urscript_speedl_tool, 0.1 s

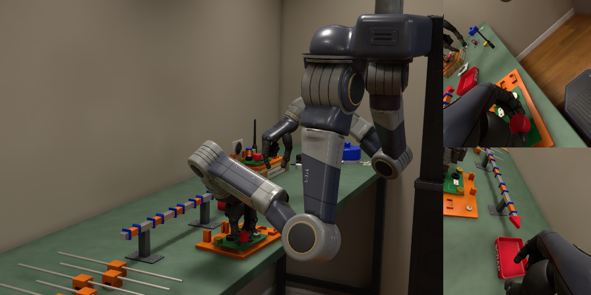R 164 394 1789, 0 100 0, -96 0 -28, 17, tips 15 25 124, 15 70 126, 6 43 74, -10 40 66, -21 39 59. L 53 488 1418, 3 100 2, -55 3 -83, 21, tips 14 -27 124, 24 -64 125, 6 -63 124, -10 -43 56, -22 -42 51. Base. Camera 533, 0 19 98, 100 -1 0

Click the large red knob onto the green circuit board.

speedl(in_tool([0.000, 0.000, 0.000, 0.00, 0.00, 0.00]), a=5) # right
rq_move(212) # right
set_thumb([0.000, 0.000, 0.000]) # right
set_index([0.000, 0.000, 0.000]) # right
set_middle([0.000, 0.000, 0.000]) # right
set_ring([0.000, 0.000, 0.000]) # right
set_little([0.000, 0.000, 0.000]) # right
speedl(in_tool([0.000, 0.000, 0.006, 0.00, 0.00, 0.00]), a=5) # left
rq_move(238) # left
set_thumb([0.010, -0.052, -0.050]) # left
set_index([-0.005, 0.026, -0.018]) # left
set_middle([-0.003, 0.023, -0.016]) # left
set_ring([0.000, 0.000, 0.000]) # left
set_little([0.000, 0.000, 0.000]) # left
set_base([0.000, 0.000, 0.00])
